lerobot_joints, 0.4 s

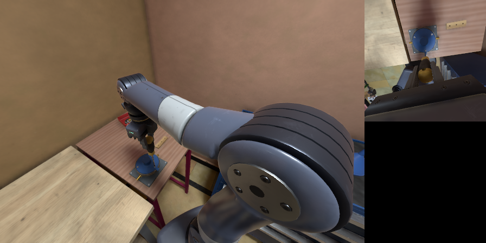R joints -20 4 88 -1 88 -25, 371 114 237, 1 -1 -100, 71 -70 1, 31. Torso joints 476. Base. Camera 19 121 612, 71 -30 -64, -39 -92 0
{"j1.pos": -20.4, "j2.pos": 3.5, "j3.pos": 87.5, "j4.pos": -0.5, "j5.pos": 88.3, "j6.pos": -24.9, "grip.pos": 28, "t1.pos": 476.0, "forward.pos": 0.0, "left.pos": 0.0, "turn_left.pos": 0.0}

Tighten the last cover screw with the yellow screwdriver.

{"j1.pos": -20.3, "j2.pos": 3.6, "j3.pos": 87.5, "j4.pos": -0.7, "j5.pos": 88.4, "j6.pos": -80.2, "grip.pos": 19, "t1.pos": 476.0, "forward.pos": 0.0, "left.pos": 0.0, "turn_left.pos": 0.0}
